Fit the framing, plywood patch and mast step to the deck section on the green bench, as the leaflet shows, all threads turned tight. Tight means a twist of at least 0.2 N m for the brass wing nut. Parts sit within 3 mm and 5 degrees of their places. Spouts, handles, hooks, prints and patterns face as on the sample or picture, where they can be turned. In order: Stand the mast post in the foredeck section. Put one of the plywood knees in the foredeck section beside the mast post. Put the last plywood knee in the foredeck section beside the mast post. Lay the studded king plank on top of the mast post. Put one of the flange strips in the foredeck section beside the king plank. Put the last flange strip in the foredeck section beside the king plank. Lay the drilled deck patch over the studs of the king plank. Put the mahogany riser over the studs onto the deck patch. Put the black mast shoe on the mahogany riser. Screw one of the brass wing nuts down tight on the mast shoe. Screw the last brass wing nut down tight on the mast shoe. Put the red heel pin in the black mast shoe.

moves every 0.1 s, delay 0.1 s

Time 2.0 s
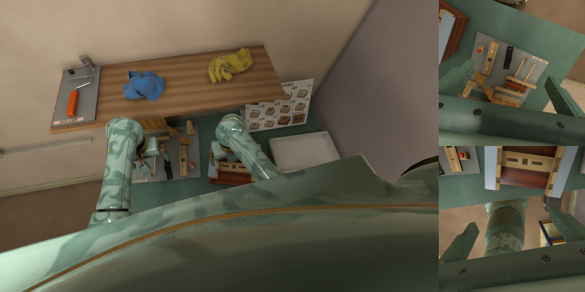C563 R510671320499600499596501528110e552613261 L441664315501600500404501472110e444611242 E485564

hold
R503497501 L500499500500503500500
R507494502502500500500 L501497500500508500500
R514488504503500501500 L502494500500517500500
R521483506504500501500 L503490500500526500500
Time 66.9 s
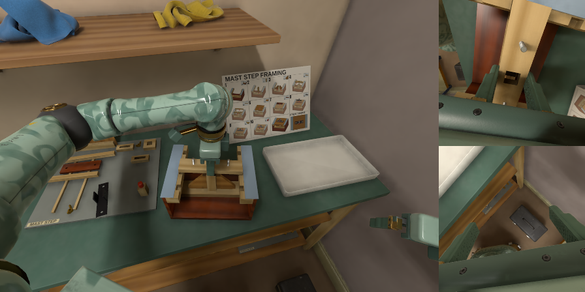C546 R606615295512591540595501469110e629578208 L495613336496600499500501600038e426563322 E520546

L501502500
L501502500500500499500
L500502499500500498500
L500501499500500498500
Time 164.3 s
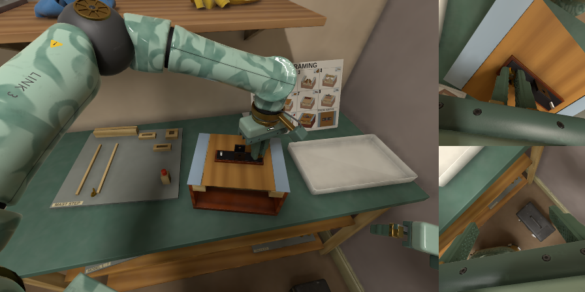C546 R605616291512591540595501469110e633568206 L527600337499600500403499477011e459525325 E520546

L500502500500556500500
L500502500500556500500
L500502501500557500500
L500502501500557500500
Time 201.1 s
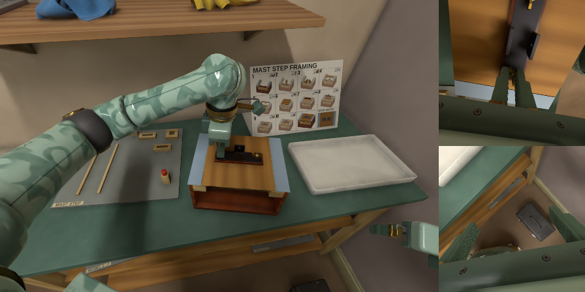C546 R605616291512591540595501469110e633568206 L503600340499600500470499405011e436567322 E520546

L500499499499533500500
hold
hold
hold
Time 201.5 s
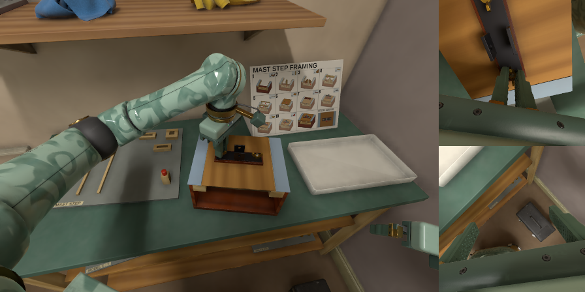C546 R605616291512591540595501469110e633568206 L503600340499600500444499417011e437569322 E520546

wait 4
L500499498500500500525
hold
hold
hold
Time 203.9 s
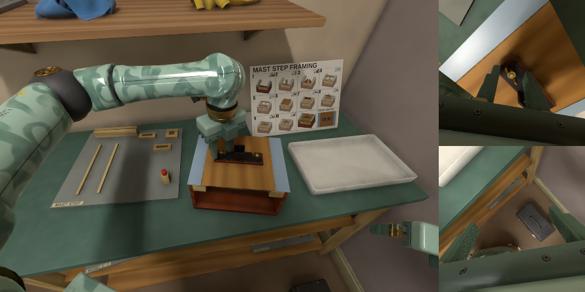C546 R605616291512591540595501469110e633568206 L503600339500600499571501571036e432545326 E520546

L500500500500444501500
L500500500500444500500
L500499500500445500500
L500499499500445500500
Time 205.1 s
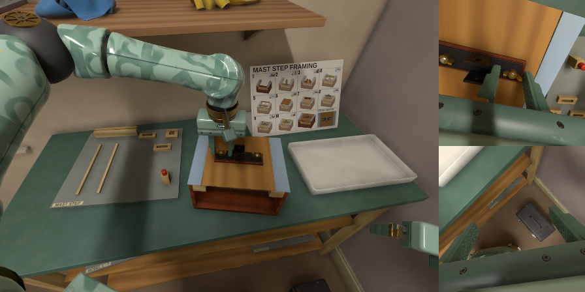C546 R605616291512591540595501469110e633568206 L503600339499600499401499484036e435526326 E520546

L500499500500457499500
L500499500500479499500
hold
hold
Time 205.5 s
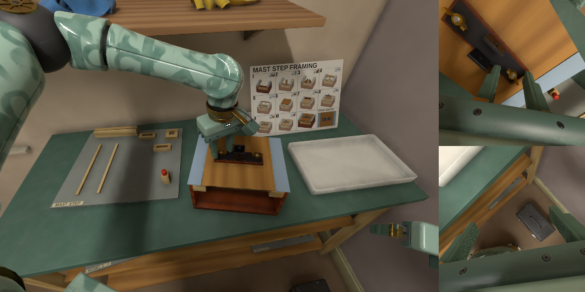C546 R605616291512591540595501469110e633568206 L503600340499600499415499447036e435523325 E520546

L500499499500501500464
hold
hold
hold
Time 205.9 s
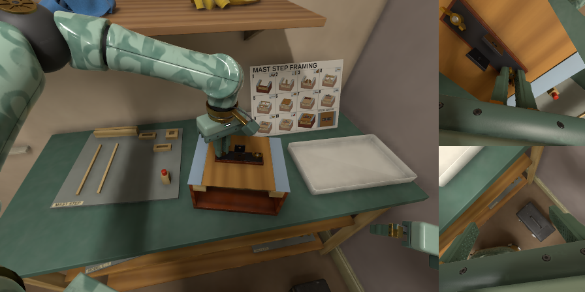C546 R605616291512591540595501469110e633568206 L503600339499600499415499448011e435523325 E520546

L500500500500512500500
L500500500500534500500
L500501500500550500500
L500502500500555500500
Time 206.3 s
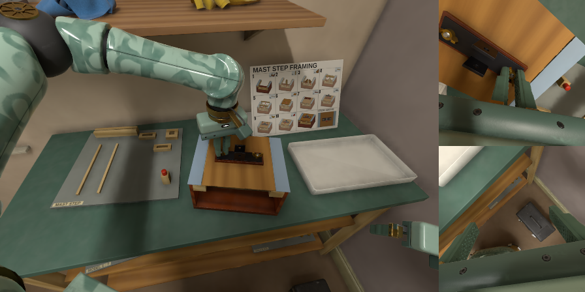C546 R605616291512591540595501469110e633568206 L503600339499600499401499489011e434526326 E520546

L500502500500556500500
L500502500500556500500
L500502500500556500500
L500502500500556500500
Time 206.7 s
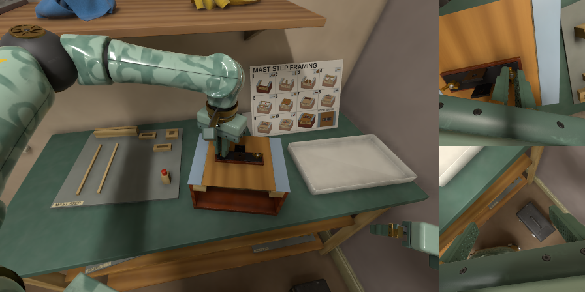C546 R605616291512591540595501469110e633568206 L503600339499600499425500566011e433533326 E520546

L500502500500556500500
L501502500500556500500
L501502500500556500500
L500502500500556500500
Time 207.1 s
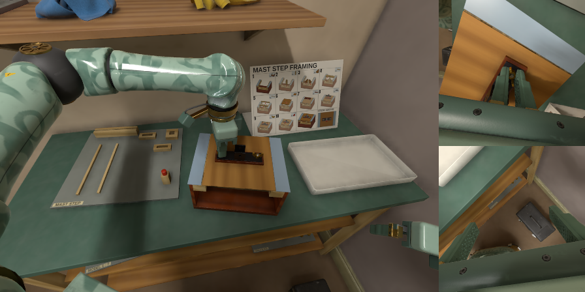C546 R605616291512591540595501469110e633568206 L503600340499600499499501600011e432539327 E520546

L500502499500556500500
L500502499500556500500
L500502499500556500500
L500502499500557500500e500521498
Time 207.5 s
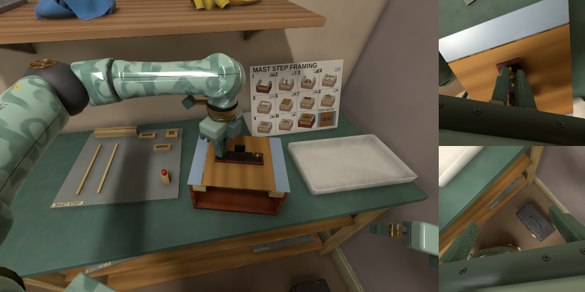C546 R605616291512591540595501469110e633568206 L503600340499600499573501568011e432545326 E520546

L500502499500557500500
L500502499500556500500
L500502499500556500500
L500502499499556500500
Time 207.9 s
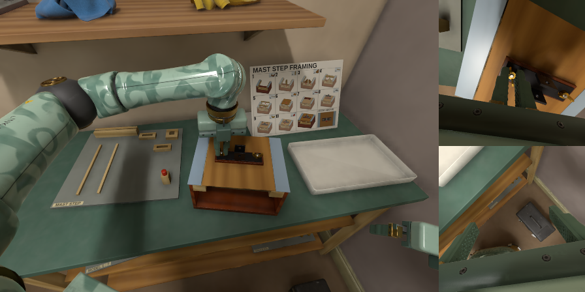C546 R605616291512591540595501469110e633568206 L503600340499600500600501490011e432552326 E520546

L500502498499556500500
L499502499500556500500
L499502499500556500500
L499502499500556500500e504519496
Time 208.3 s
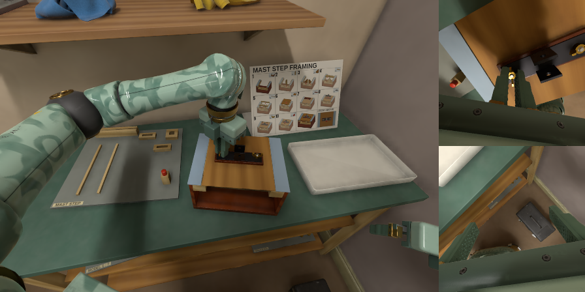C546 R605616291512591540595501469110e633568206 L503600340499600499560500420011e433558325 E520546

L499502499500548500500
L499502499500533500500
L499502499500523500500
L499502499500519500500
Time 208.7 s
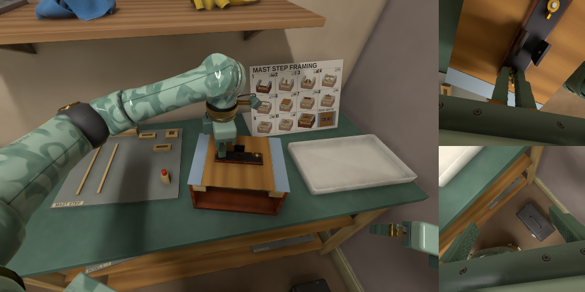C546 R605616291512591540595501469110e633568206 L503600340500600499509500400011e435563324 E520546

L499501499500519500500
L499501499500519501500
L499501499500527501500
L499500499499541500500e506514496
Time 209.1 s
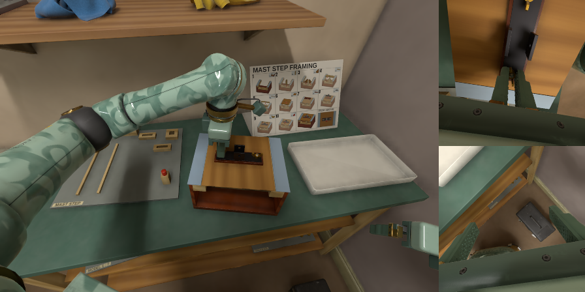C546 R605616291512591540595501469110e633568206 L503600340499600500476499403011e436565323 E520546

L499500499499539500500
L499500499500521500500
hold
hold
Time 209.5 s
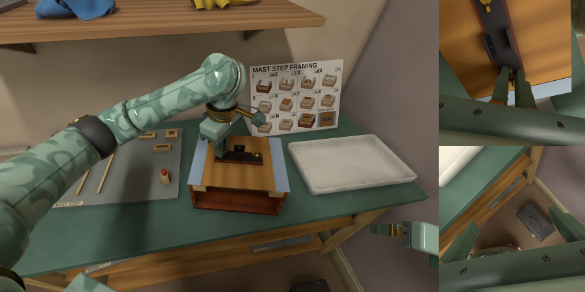C546 R605616291512591540595501469110e633568206 L503600340500600500443500418011e437569322 E520546

L499500500500499500525
hold
hold
L500499499
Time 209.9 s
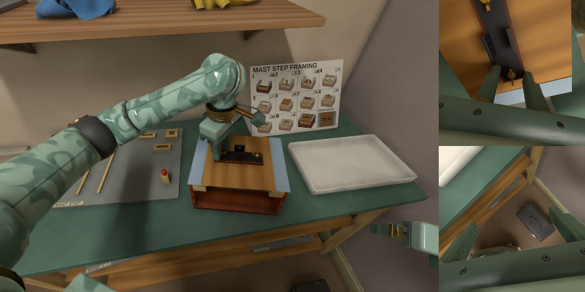C546 R605616291512591540595501469110e633568206 L503600340500600500444500417036e437569322 E520546

L500499499500496501500
L500499500500477500500
L500500500500456500500
L500500500500446500500
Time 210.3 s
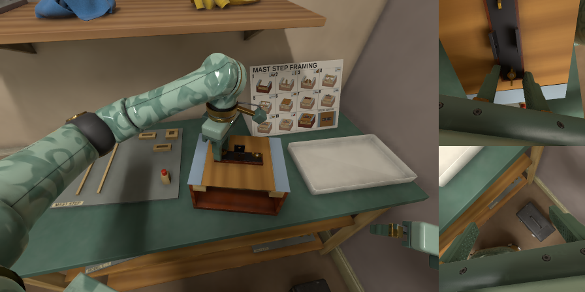C546 R605616291512591540595501469110e633568206 L503600340499600499485499401036e436565323 E520546

L500499500500445500500
L500499500500445500500e495487503
L500500500501444500500
L499500500501444500500
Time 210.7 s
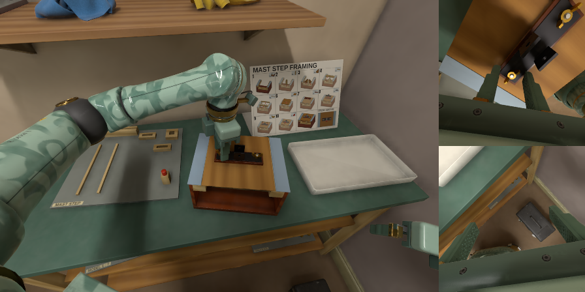C546 R605616291512591540595501469110e633568206 L503600340499600499555500416036e434559325 E520546

L499499499500444499500
L500499499500445499500
L500500500500445500500
L500500500500444500500
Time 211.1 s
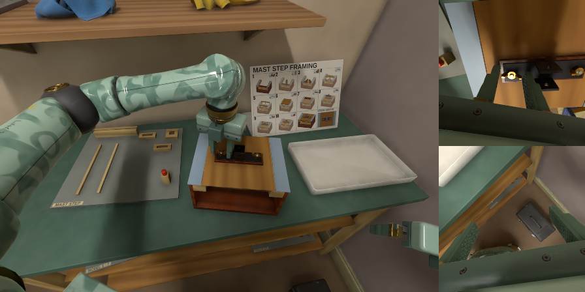C546 R605616291512591540595501469110e633568206 L503600340499600499599501484036e432552326 E520546

L500499500500444500500
L500499500500444500500
L500499500500444500500
L500499499500445500500
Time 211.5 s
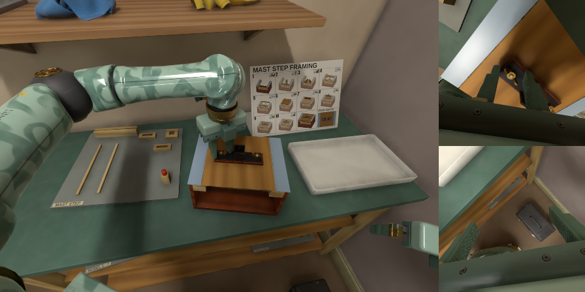C546 R605616291512591540595501469110e633568206 L503600340499600499571501571036e432546326 E520546

L499499499500445500500
L499499499500444500500
L500499500500444500500
L500499500500445500500
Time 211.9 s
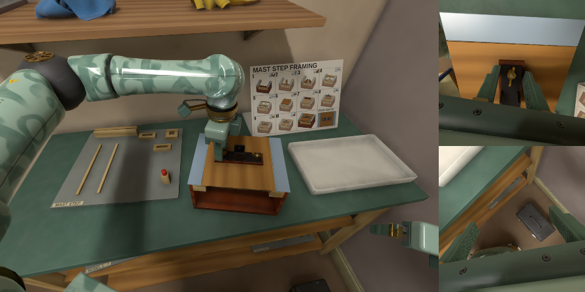C546 R605616291512591540595501469110e633568206 L503600340499600500495500600036e432539326 E520546

L500499500500445500500
L500499499500444500500
L500500499500444500500
L500500499500445499500
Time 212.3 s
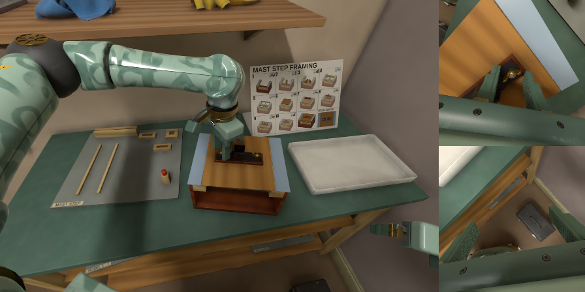C546 R605616291512591540595501469110e633568206 L503600340499600499422499563036e433533326 E520546

L500499500500445499500
L500499500500444500500
L500499500500444500500
L500499499500444500500
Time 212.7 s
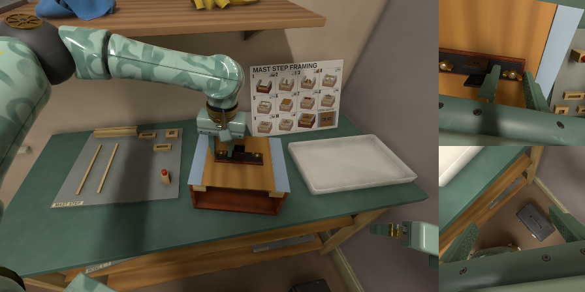C546 R605616291512591540595501469110e633568206 L503600340499600499400499495036e434526326 E520546

L499499499500448499500
L499499500500468499500
L500500500500489500500
hold
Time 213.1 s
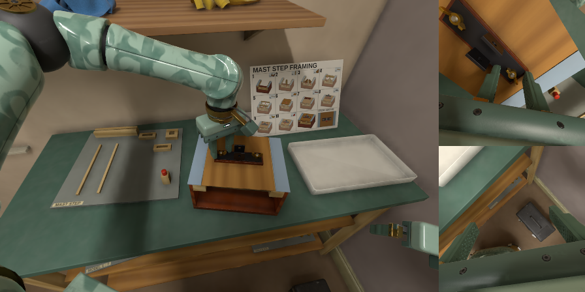C546 R605616291512591540595501469110e633568206 L502600340499600499415499447036e436523325 E520546

L500499499500500500464
hold
hold
hold
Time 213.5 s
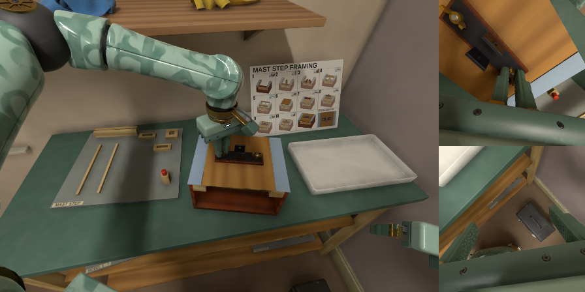C546 R605616291512591540595501469110e633568206 L502600340499600499415499447011e435523325 E520546

L500499500500504500500
L500500500500523500500
L500501500500543500500
L500501500500552500500
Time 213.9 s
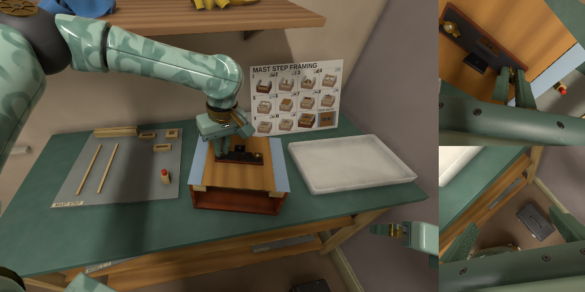C546 R605616291512591540595501469110e633568206 L503600340499600499401499488011e435525326 E520546

L499502500500553500500
L499502500500554500500
L499502500500554500500
L499502500500554500500
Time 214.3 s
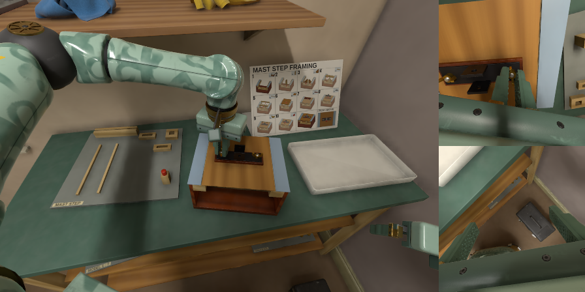C546 R605616291512591540595501469110e633568206 L503600340499600499417500555011e433532326 E520546

L499502500500554500500
L499502500501554500500
L499502500501554500500
L499502500500554501500
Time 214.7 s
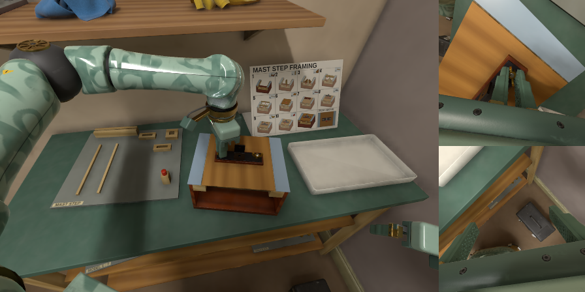C546 R605616291512591540595501469110e633568206 L503600340500600499493501600011e432538327 E520546

L499502500500553501500
L499502500500553500500
L499502500500554500500
L499502500500554500500
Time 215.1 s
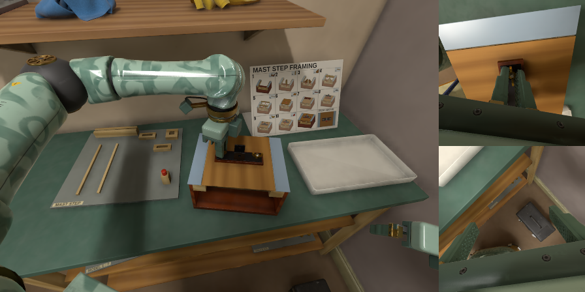C546 R605616291512591540595501469110e633568206 L503600340499600499567501574011e432544326 E520546

L499502500500554500500e501518499
L499502500500554500500
L499502500500554500500
L499502500500554500500
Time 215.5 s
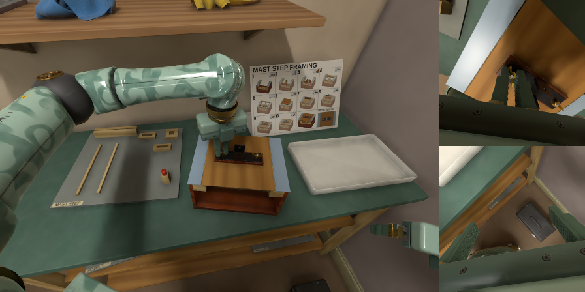C546 R605616291512591540595501469110e633568206 L503600340499600499599501513011e432550326 E520546

L499502500500554500500
L499502500500554500500
L499502500500554500500
L499502500500554500500e503519496
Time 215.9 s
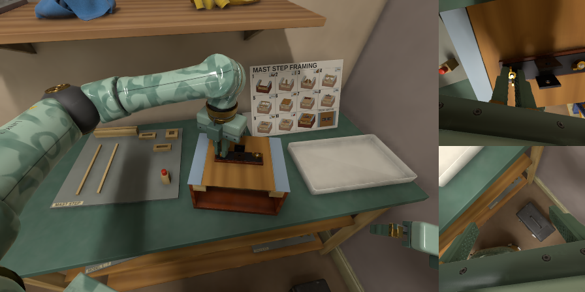C546 R605616291512591540595501469110e633568206 L503600340499600499578500437011e433556325 E520546

L499502500500554500500
L499502500500554500500
L499502499500554500500
L499502499499554500500
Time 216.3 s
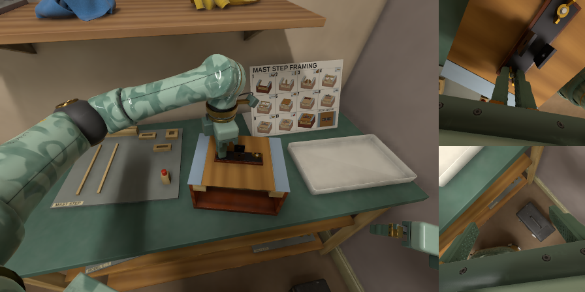C546 R605616291512591540595501469110e633568206 L503600340499600500509500400011e434562324 E520546

L499501499499552500500
L499500500500480500500
hold
hold
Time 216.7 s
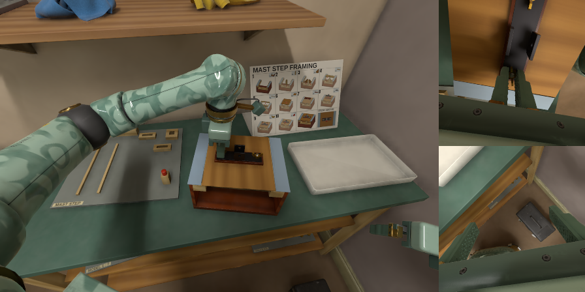C546 R605616291512591540595501469110e633568206 L503600340500600499505499400011e434562324 E520546

hold
hold
L499501500500522500500
L499502500500541500500e505516495
L499502500500532500500
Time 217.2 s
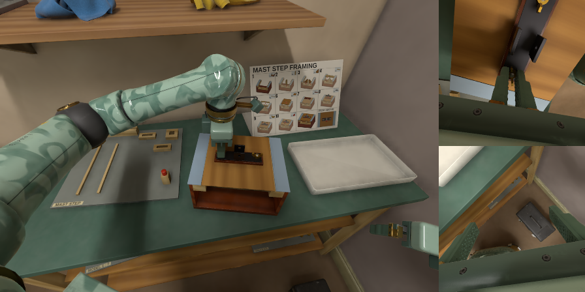C546 R605616291512591540595501469110e633568206 L503600340500600499477499403011e435565323 E520546

L500502499500513500500
hold
hold
L500503499500512500500
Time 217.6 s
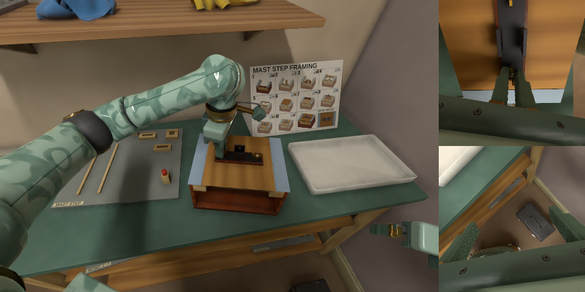C546 R605617291512591540595501469110e633568206 L503601340500600500467499406011e435566323 E520546

L499505499500520500500
L499505499500515501500
L499505499500507501500
hold
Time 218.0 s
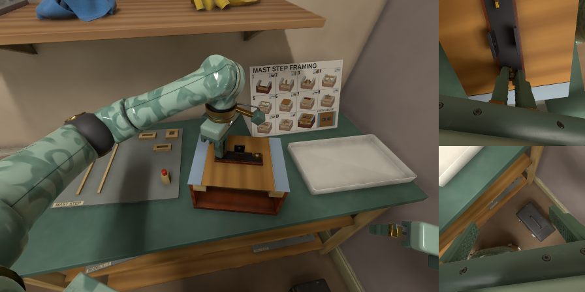C546 R605617291512591540595501469110e633568206 L503601340500600500451500413011e436567322 E520546

hold
L500502499499502500525
L500500499
L500498499500501500500
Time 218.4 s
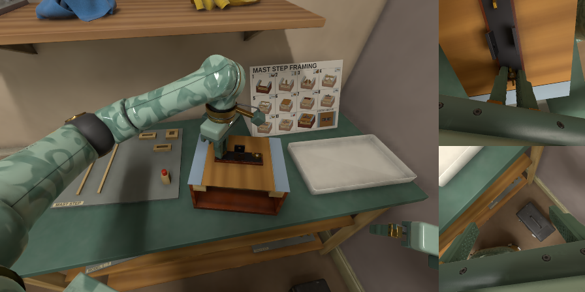C546 R605617291512591540595501469110e633568206 L503601340500600499450499413036e436567322 E520546

hold
hold
hold
hold
hold
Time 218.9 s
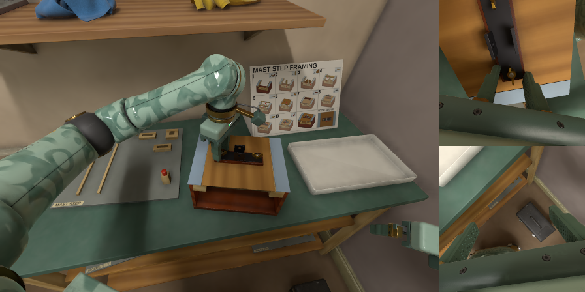C546 R605616291512591540595501469110e633568206 L503600340500600500450499414036e436567322 E520546

L500497500
L500494500500499500500
L499489499500498500500
L499485498499495500500
L497484494497488501500
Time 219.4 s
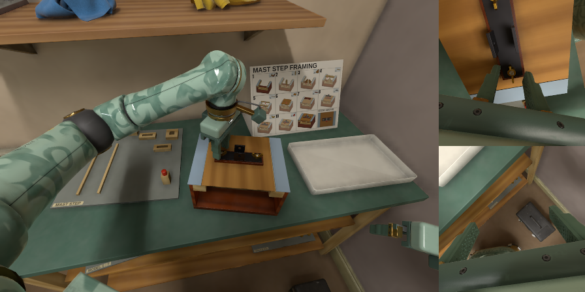C546 R605616291512591540595501469110e633568206 L503597340499600499451499413036e436563324 E520546

L495485490494480501496
L491488483491471501500
L487494478488463502500
L483500476484459501500
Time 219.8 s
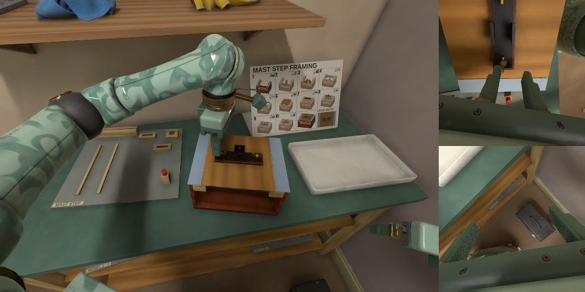C546 R605616291512591540595501469110e633568206 L499592333500599487492487401032e430555325 E520546

L481504476482457500500
L480507480480457500500
L481507485478458500500
L481505492478458501500
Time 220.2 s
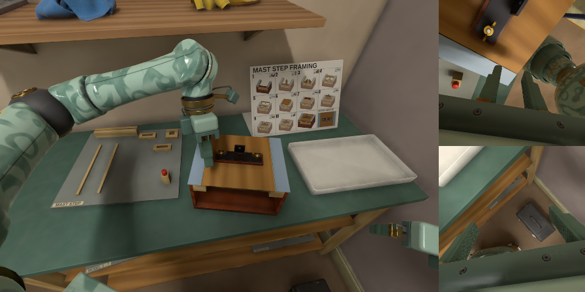C546 R605616291512591540595501469110e633568206 L492594325513593466545464418032e415555320 E520546

L481504497477458501500
L480503503477459501500
L480503507477459501500
L481504510478459502500
